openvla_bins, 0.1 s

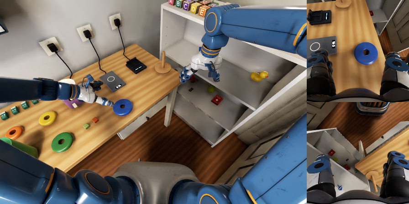R 191 -101 534, 1 57 82, -100 -3 4, 115, tips 0 -72 116, 15 70 117, -15 70 117. L -237 -38 617, 63 3 78, 58 64 -50, 115, tips 0 72 116, 15 -71 117, -15 -71 117. Camera 616, -1 -57 -82

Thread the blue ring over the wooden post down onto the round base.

128 128 128 128 128 128 255 128 128 128 128 128 128 128 128 128 131 132 129 137 138 133 255 128 128 128 128 128 128 128 128 128
